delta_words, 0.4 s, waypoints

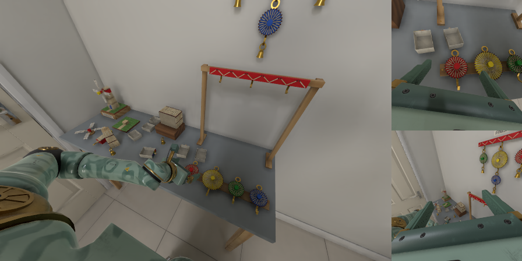R 214 -79 114, -54 8 84, 83 -9 55, 110. L -39 502 314, 43 72 55, 78 1 -63, 110. Base. Head 24 42. Camera 586, 0 67 74, 100 0 0

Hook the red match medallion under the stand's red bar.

R right 0 L right 4 down 4 away 4 tipaway 0 close 40 B500500500
